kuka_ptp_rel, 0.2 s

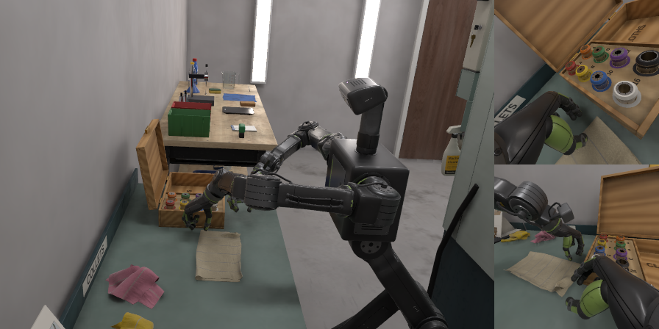R joints 58 84 -78 135 -123 23 -107, 379 -169 80, 0 67 -74, 99 8 7, 31, tips 15 24 124, 23 69 125, 6 70 125, -10 41 66, -22 39 60. L joints 96 5 -109 82 -112 53 -110, 532 -96 41, -8 -4 -100, -94 34 6, 32, tips 15 -23 124, 24 -70 126, 7 -70 125, -10 -40 66, -21 -40 60. Torso joints 397. Base. Camera 484 1286 792, -7 -93 -35, -100 5 7

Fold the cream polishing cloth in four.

R: PTP_REL {A1 0.03, A2 0.15, A3 -0.02, A4 0.05, A5 0.19, A6 -0.06, A7 -0.17}
R: GRIP(30.5)
L: PTP_REL {A1 0.02, A2 0.05, A3 0.05, A4 0.01, A5 0.15, A6 0.05, A7 -0.07}
